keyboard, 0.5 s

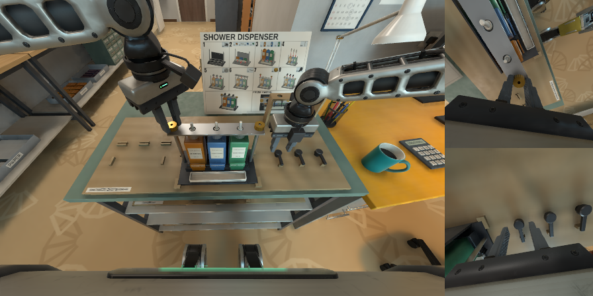R 190 378 297, -1 100 0, 100 1 2, 42. L -124 246 267, 0 100 0, -63 0 -78, 23. Base. Head 0 52. Camera 434, 0 79 62, 100 0 0

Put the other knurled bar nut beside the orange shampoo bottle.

L> e62 x11
